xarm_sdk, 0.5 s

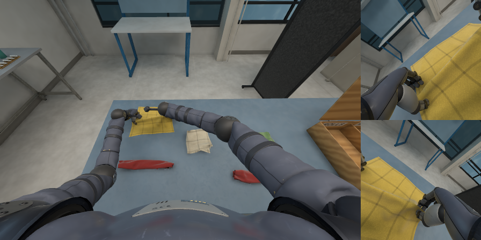R 621 87 66, 0 0 -100, 100 -4 0, 0, tips 17 44 122, 22 58 125, 4 58 125, -13 53 122, -28 55 109. L 623 310 15, 2 0 -100, -100 4 -2, 39, tips 15 -20 125, 21 -74 125, 4 -74 125, -13 -74 122, -27 -76 110. Base. Head 0 54. Camera 122 0 715, 58 0 -81, 0 -100 0
right.set_servo_cartesian([621.1, 86.7, 66.3, 179.9, 0.1, 87.8])
right.set_gripper_position(0)
right.move_thumb(16.5, 43.5, 122.0)
right.move_index(21.5, 57.7, 125.1)
right.move_middle(4.5, 57.5, 124.7)
right.move_ring(-12.8, 52.9, 121.9)
right.move_little(-27.7, 54.8, 109.4)
left.set_servo_cartesian([623.4, 310.4, 15.3, -179.1, 0.2, -92.4])
left.set_gripper_position(344)
left.move_thumb(14.6, -20.0, 124.5)
left.move_index(20.9, -73.7, 125.2)
left.move_middle(3.9, -74.0, 125.2)
left.move_ring(-12.6, -74.3, 121.7)
left.move_little(-27.4, -76.4, 109.7)
base.move(0.0, 0.0, 0.0)
head.move(0.0, 54.3)

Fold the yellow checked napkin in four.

right.set_servo_cartesian([621.5, 87.0, 66.0, 179.9, 0.1, 87.8])
right.move_thumb(16.5, 51.5, 119.0)
right.move_index(20.7, 50.5, 122.6)
right.move_middle(4.7, 55.4, 123.5)
left.set_servo_cartesian([623.2, 310.5, 12.8, -178.7, 0.2, -92.4])
left.set_gripper_position(130)
left.move_thumb(16.1, -38.6, 120.1)
left.move_index(20.9, -65.2, 124.0)
left.move_middle(3.9, -69.8, 124.2)
left.move_ring(-12.6, -68.3, 121.7)
left.move_little(-27.4, -70.4, 109.7)
base.move(0.1, 0.0, 0.0)
head.move(-0.1, 54.3)
